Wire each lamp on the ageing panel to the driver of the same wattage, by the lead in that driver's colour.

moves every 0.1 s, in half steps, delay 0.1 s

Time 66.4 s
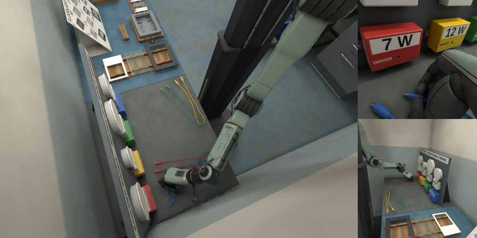C568 R501735254479589459411500546000t523542628i525567630m508553581r487549572e583661338

R505492506t500505498i501494497m500500497r500501497
R510478518t500506498m500501497r500501497
R512466537499502498500t501508497i502492496
R512458560499504498500t501509497i502492496r500501498
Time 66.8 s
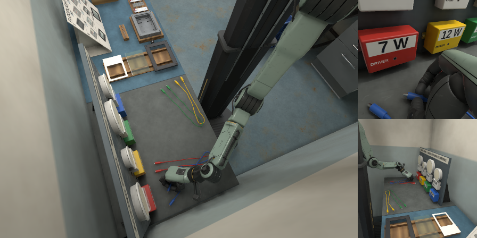C568 R503731259479589459412501547000t522542628i525566630m508554577r486550568e586663343

R510456582497510497500t502510496i502490495r500502499
R505460601496516493500t502512495i502488494
R498468612496520493500t502513493i502486492
R493474614496520493500t501515492i501485491
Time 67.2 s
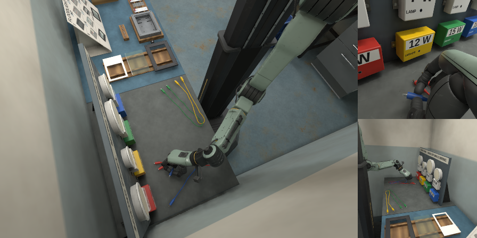C568 R504722280478589459417506556000t523542629i527566631m508554576r486552567e594666359

R488478615495520491500t502517491i502484490
R485482618494522492500
R482488618495522494500
R477490617495522494500
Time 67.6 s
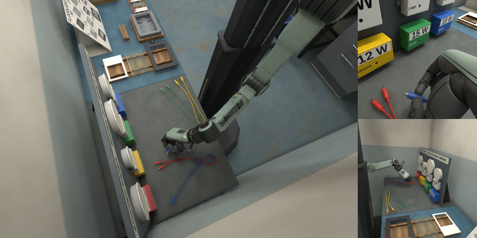C568 R501718306478588458428514568000t522542629i525566631m508554576r486552567e602667369

R471494616495522494500
R468496616496522495500
R463498616496522495500
R457502612495520494500
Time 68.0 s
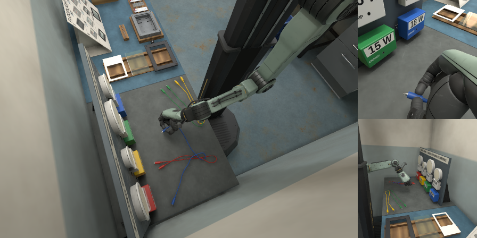C568 R494717331476587458440521577000t522542629i525566631m508554576r486552567e607667371

R450504610493522495500
R443508608495522497500
R434512600495522497500
R425514592495522497500
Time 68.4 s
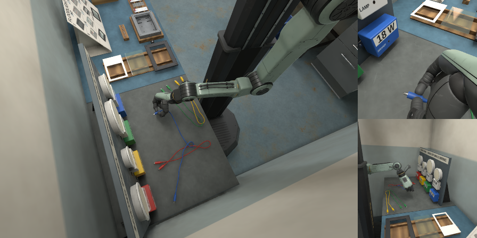C568 R482718354473586456453528584000t523542629i525566631m508554576r486552567e600667368

R411518578495522497500
R399522556495522497500
R397522532496518498500
R404522509497512500500
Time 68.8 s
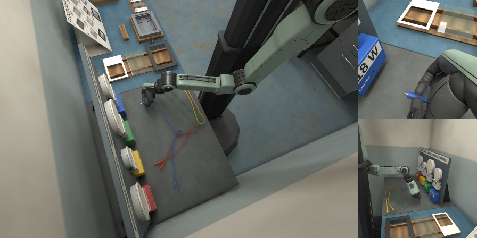C568 R461723367469584455467534588000t523542629i525566631m508554576r486552567e579664368

R421518492500508500500
R441512484
R463506486
R484502493
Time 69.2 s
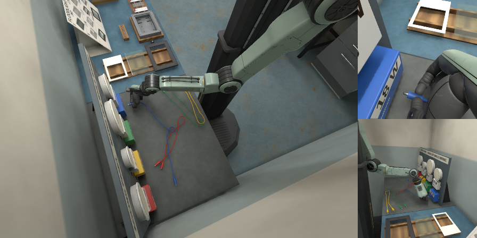C568 R447726365468584456470535589000t523542629i525566631m508554576r486552567e564660366

Rt502515492i503485490m500500499
Rt501510495i502489493r500500499
Rt501507497i502492495m500501499
hold
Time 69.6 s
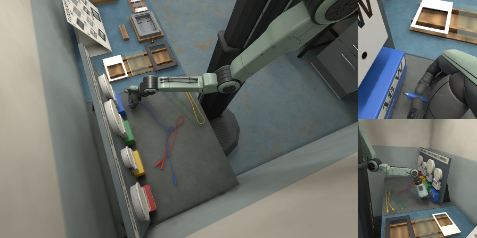C568 R447726364467584457470534589000t523542629i525566631m508554575r486552567e564660366

hold
R497500503
hold
R498498501
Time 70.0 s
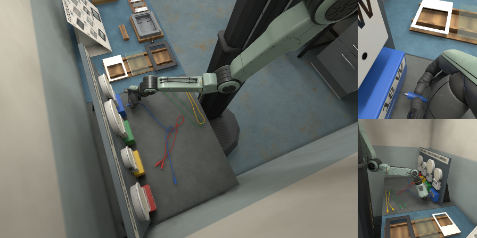C568 R446726365467584457470534589000t523542629i525566631m508555575r487552567e563660366

hold
hold
hold
hold
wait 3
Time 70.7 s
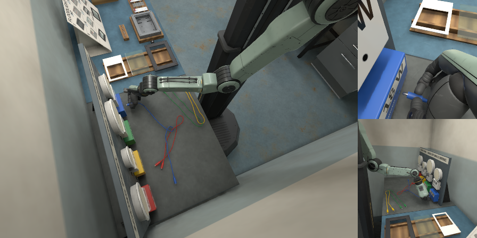C568 R446726365467584457470534589000t523542629i525566631m508555575r487552567e563660366

hold
R496498498
R492496496
R491496495
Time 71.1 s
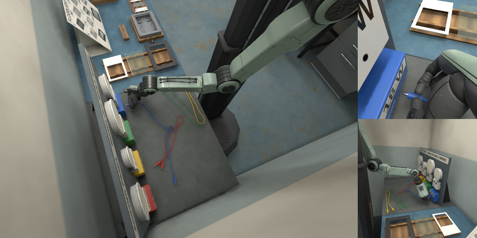C568 R446726364467584457470534589000t523542629i525566631m508555575r487552567e562659366

R492498496
R496496498
R499494498
R499496498
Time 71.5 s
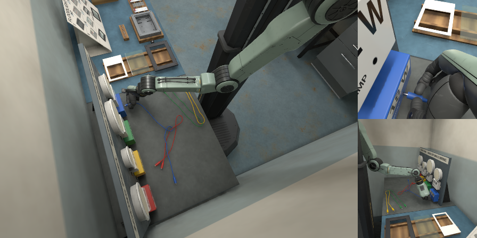C568 R444725364467584457470534589000t523542629i525566631m508555575r487552567e561659366

R496498498
R493498498
R492498496t501508496m500499501r500500501
Rt502510495i501490494
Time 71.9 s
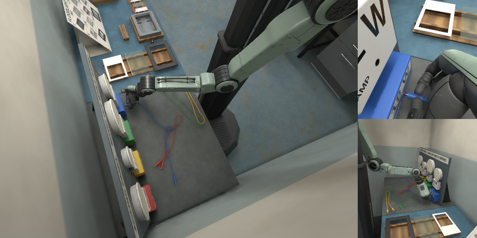C568 R444725363468584457470534589000t522542629i525566631m508555575r487552567e560659366

Rt502512494i501488493
Rt503514493i503487492
Rt503515492i503486491
Rt503517491i503484490
hold
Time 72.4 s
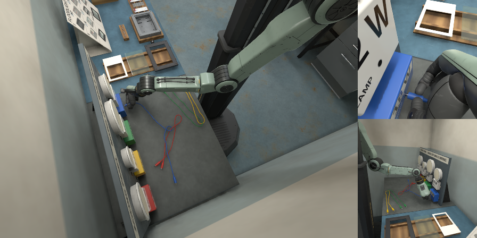C568 R443725363467584457470534589000t522542628i525566631m508554576r486552567e560659366

R495500497i503484490
R492500496
R491498495500498500500
R491500495
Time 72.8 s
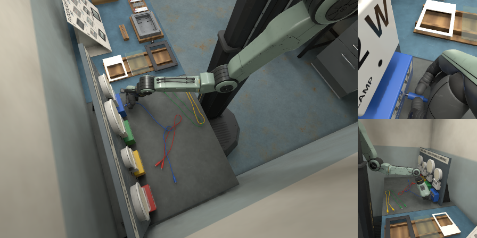C568 R443725363468584457470534589000t522543628i525566631m508554576r486552567e560658366

R491500495
hold
R492498496
hold
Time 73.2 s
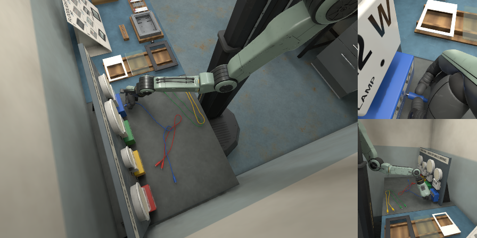C568 R443725363468584456469534589000t522543628i525566631m508554576r486552567e559658366

hold
R489498496
R488498494
R484496493
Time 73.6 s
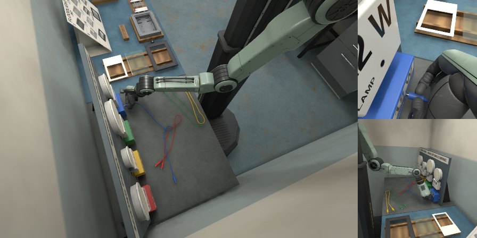C568 R443725363468584456470535589000t521543628i525566631m508554576r486552567e559658366

R481496492
hold
hold
hold
